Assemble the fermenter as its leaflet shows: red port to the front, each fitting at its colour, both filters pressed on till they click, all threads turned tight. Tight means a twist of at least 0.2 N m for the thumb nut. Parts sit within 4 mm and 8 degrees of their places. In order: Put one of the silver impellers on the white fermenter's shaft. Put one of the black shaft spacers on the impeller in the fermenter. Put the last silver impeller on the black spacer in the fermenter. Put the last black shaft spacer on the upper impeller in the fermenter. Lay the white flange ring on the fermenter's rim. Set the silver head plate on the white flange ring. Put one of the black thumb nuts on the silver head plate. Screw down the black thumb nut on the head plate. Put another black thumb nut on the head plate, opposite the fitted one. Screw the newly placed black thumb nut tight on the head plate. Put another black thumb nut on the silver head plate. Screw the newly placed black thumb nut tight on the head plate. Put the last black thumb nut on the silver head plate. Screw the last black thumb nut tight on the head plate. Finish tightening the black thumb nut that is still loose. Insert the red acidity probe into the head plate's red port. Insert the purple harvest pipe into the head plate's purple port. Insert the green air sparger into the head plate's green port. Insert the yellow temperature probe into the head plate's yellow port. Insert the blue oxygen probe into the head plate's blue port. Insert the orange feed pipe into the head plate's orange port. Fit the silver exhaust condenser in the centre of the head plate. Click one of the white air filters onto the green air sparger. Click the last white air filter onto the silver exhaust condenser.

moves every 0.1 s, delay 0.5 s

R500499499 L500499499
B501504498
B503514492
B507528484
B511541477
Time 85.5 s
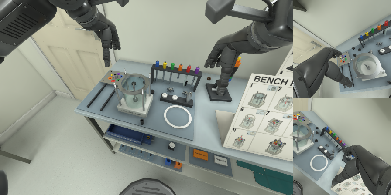C548 R549546313500600499513500599096t515488623i521606624m504606625r487607622l472604602e618521266 L472546346500600500487500401096t515512623i521394624m504394625r487393622l472396602e400530300 E507542

B513551472
B515556469
B515557468
B514554469
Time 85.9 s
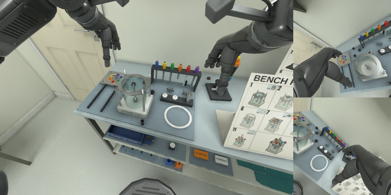C548 R548546313500600500513501599096t515488623i521606624m504606625r487607622l472604602e617521267 L472545346499600500487500401096t515512623i521394624m504394625r487393622l472396602e399530299 E507542

B512548473
B510538479
B507526486
B503513493
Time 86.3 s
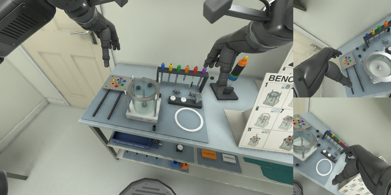C548 R548546313501600499513500599096t515488623i521606624m504606625r487607622l472604602e620520267 L472546346500600500487500401096t515512623i521394624m504394625r487393622l472396602e402530297 E507542

hold
hold
hold
hold
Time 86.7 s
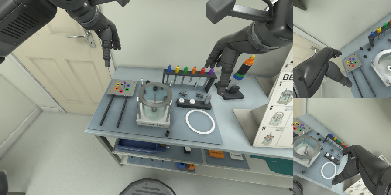C548 R549546313501600499513501599096t515488623i521606624m504606625r487607622l472604602e621521265 L473546346500600500487500401096t515512623i521394624m504394625r487393622l472396602e403530298 E507542

hold
hold
hold
hold
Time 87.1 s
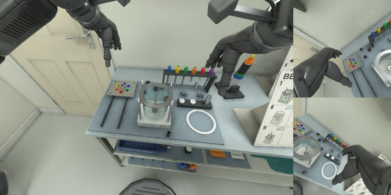C548 R549546313500600500513500599096t515488623i521606624m504606625r487607622l472604602e618521266 L473545346500600500487500401096t515512623i521394624m504394625r487393622l472396602e400530300 E507542

E494500
E474500
E448499
E429499
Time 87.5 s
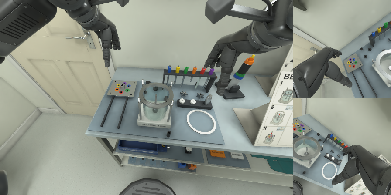C548 R549546313500600499513501599096t515488623i521606624m504606625r487607622l472604602e618521266 L472546346500600500487500401096t515512623i521394624m504394625r487393622l472396602e400530300 E507542

E431498
E453499
R500499499
hold
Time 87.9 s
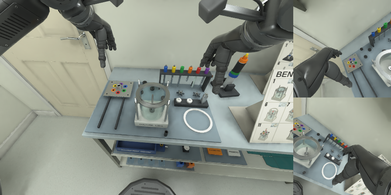C548 R544546315500600499508501600096t515488623i521606624m504606625r487607622l472604602e616520272 L466546344500600500492500400096t515512623i521394624m504394625r487393622l472396602e396530294 E503542

hold
hold
hold
hold
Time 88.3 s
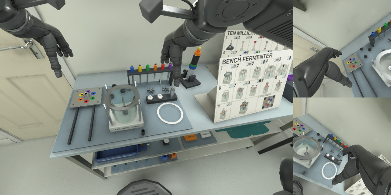C548 R520546323500600499482501598096t515488623i521606624m504606625r487607622l472604602e600521300 L437546331500600500518500402096t515512623i521394624m504394625r487393622l472396602e383530265 E488541

hold
R500499500
R500499501502499499500
R500499504503497499500
R500499506505495498500
R501500509506494497500
R501500511508493496500
R500500514510491495500
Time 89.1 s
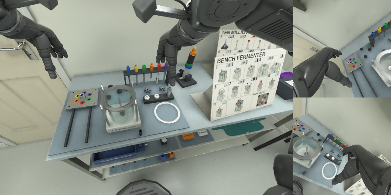C548 R518546324500600500480501598096t515488623i521606624m504606625r487607622l472604602e599521302 L435546330500600500520500402096t515512623i521394624m504394625r487393622l472396602e382530263 E487541

R500499517512490493500
R501498519514489492500
R501496520515487490500 L500499499
R502496521517486488500
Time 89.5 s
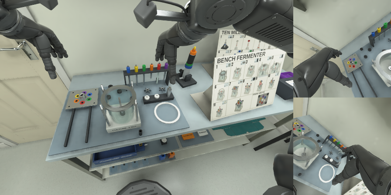C548 R518546327503600505474496597096t515488623i521606624m504606625r487607622l472604602e599521302 L435546330500600500520500402096t515512623i521394624m504394625r487393622l472396602e382530263 E487541

R502495523519486486500
R503493524521485484500e505510500
R503491524523485481500e504511501
R503489524525485478500e506510500
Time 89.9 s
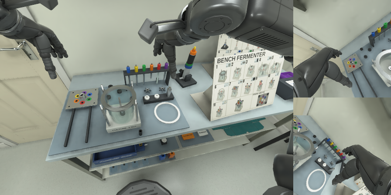C548 R519546334511597522461484591096t515488623i521606624m504606625r487607622l472604602e600523302 L435546330500600500520500402096t515512623i521394624m504394625r487393622l472396602e382530263 E487541

R502487522526485476500e506508499
R502485520528485473500e507510499
R502481518530486471500e507510499
R500480515531487468500e506510498 Le500503501
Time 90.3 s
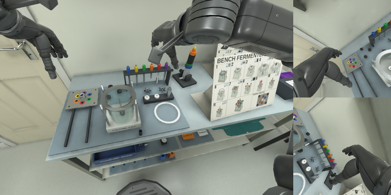C548 R520544345521585547440473575096t515488623i521606624m504606625r487607622l472604602e602525302 L435546330500600500520500402096t515512623i521394624m504394625r487393622l472396602e382530263 E487541

R499478511533489466500e507510497
R496476506535490463500e506511498
R492476500537491462500e505511498
R488475494540492460500e507511497
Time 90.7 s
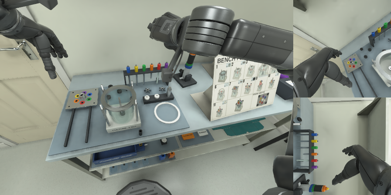C548 R521538356532553578417476550096t515488623i521606624m504606625r487607622l472604602e604529301 L435546330500600500520500402096t515512623i521394624m504394625r487393622l472396602e382530263 E487541

R483472486543493459500e508508496
R475472476547493457500e506508497
R467475466550492457500e504507498
R459479456553490457500e504503498
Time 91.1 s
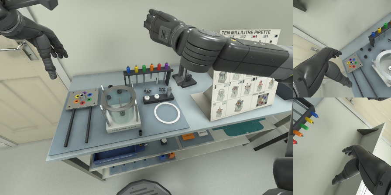C548 R521527362530499595405501530096t515488623i521606624m504606625r487607622l472604602e606533301 L435546330500600500520500402096t515512623i521394624m504394625r487393622l472396602e382531263 E487541

R453486449554487459500e502498499
R453496447550485462500e499494500
R456507449545484464500e498492501
R462516454541484466500
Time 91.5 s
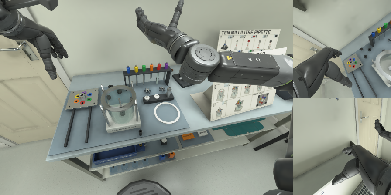C548 R512515357501437578413538532096t515488623i521606624m504606625r487607622l472604602e608537299 L435546330500600500520500402096t515512623i521394624m504394625r487393622l472396602e382531263 E487541

R470525462537485467500
R477532469535486466500
R484537477533488466500
R492541485532490466500
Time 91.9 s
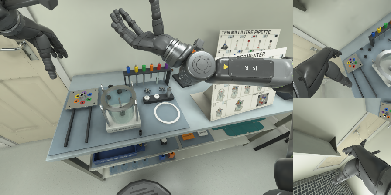C548 R490509333442419510436553555096t515488623i521606624m504606625r487607622l472604602e608536299 L435546331500600500520500402096t515512623i521394624m504394625r487393622l472396602e382531263 E487541

R500543494531491466500e495488501
R507544502530493465500e493491502
R514541510527495466500e493492502
R520537517525497467500e494490501
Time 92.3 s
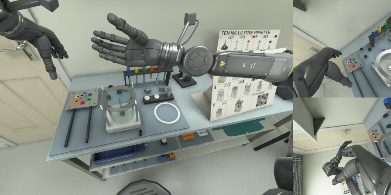C548 R478520319417454468446550568096t515488623i521606624m504606625r487607622l472604602e607533300 L435547331500600500520500402096t515512623i521394624m504394625r487393622l472396602e382531263 E487541

R524530522523498468500e495487500
R528525525521499469500e494487500
R531519526519501470500e493488500
R533512527516504471500e493488500
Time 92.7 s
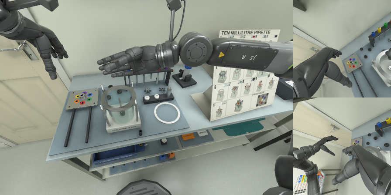C548 R477539315415513449458541581096t515488623i521606624m504606625r487607622l472604602e605528300 L435546330500600500520500402096t515512623i521394624m504394625r487393622l472396602e382531263 E487541

R534505526514505474500e494488499
R534499524512506476500e494488499
R533495521511507478500e495489499
R531491519509508480500e495489499
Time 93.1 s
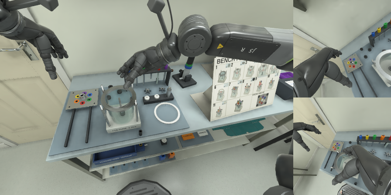C548 R487554324434563459471529591096t515488623i521606624m504606625r487607622l472604602e603524301 L435546330500600500520500402096t515512623i521394624m504394625r487393622l472396602e382531263 E487541

R528489516508508483500e495491499
R526488513507508485500e495492499
R524487510506508487500e496493499
R521487508505508489500
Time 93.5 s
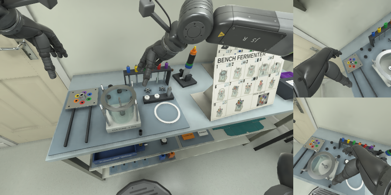C548 R502558335460589477486518597096t515488623i521606624m504606625r487607622l472604602e601519300 L435546330500600500520500402096t515512623i521394624m504394625r487393622l472396602e382530263 E487541

R519488506504507490500
R515490505503506492500
R512491503503505494500
R509493502502503495500e498499501
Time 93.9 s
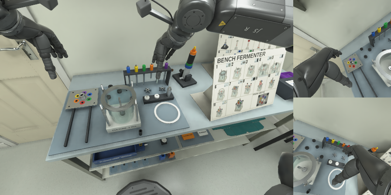C548 R516555343484598492502508600096t515488623i521606624m504606625r487607622l472604602e599515299 L435546330500600500520500402096t515512623i521394624m504394625r487393622l472396602e382530263 E487541

R507495501501502497500
R503497500
hold
hold
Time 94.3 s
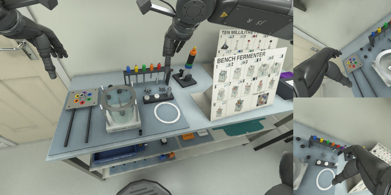C548 R523551346495600498511503599096t515488623i521606624m504606625r487607622l472604602e598512298 L435546330500600500520500402096t515512623i521394624m504394625r487393622l472396602e382531263 E487541

hold
hold
R501498498
hold
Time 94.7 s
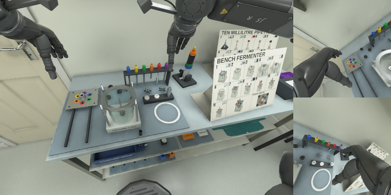C548 R525549347500600500514500599096t515488623i521606624m504606625r487607622l472604602e598512299 L435546330500600500520500402096t515512623i521394624m504394625r487393622l472396602e382531263 E487541

hold
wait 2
Ri499500500m500493500r500499500
Ri497500500m500467494r500480501l501492504
Ri495500500m501444473r501448487l503463506
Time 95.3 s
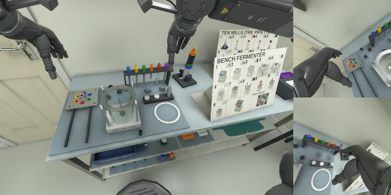C548 R526549347500600500514500599096t515488623i521606624m504606625r487607622l472604602e598512298 L435546330500600500520500402096t515512623i521394624m504394625r487393622l472396602e382531263 E487541

Ri495500500m502449457r502437457l507439486
Rm502472460r502458447l506446460
Rm501492478r502486461l505473456
Rm501497492r501499487l501496474
Rm500499495r500500498l500500491
Rm500500496r500500498
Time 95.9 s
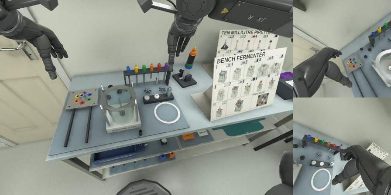C548 R526549347500600500514500599079t515488623i517605624m505560610r488568617l474580609e598512298 L435546330500600500520500402096t515512623i521394624m504394625r487393622l472396602e382531263 E487541

Rr500501497l500500498
Rr500500498l500500498
Rr500500498
Rl500500498
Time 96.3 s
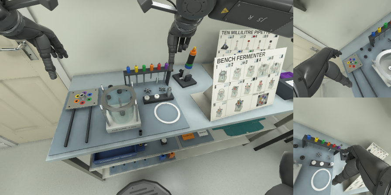C548 R526549347500600500514500599071t515488623i515605624m506543578r490540570l479539564e598512298 L435546330500600500520500402096t515512623i521394624m504394625r487393622l472396602e382531263 E487541

hold
R501503502501501500500t500505502i500489502 L497499493t500495501i500505501m500506500r500506500l500504502
R503509507501502501500t500511502i500483502 L492498482500499500500t500489501i500511501m500511500r500511500l500508504
R506518512501505502500t500511501i500484501 L486501470500497500500t500489501i500512501m500512500r500512500l500508504
R508526515502509505500t500512500i500489500 L482507462500496500500t500488500i500512500m500512500r500512500
R508533517503512506500t500510500i500489500 L480514459500496500500t500488500i500511500m500512500r500512500l501506503
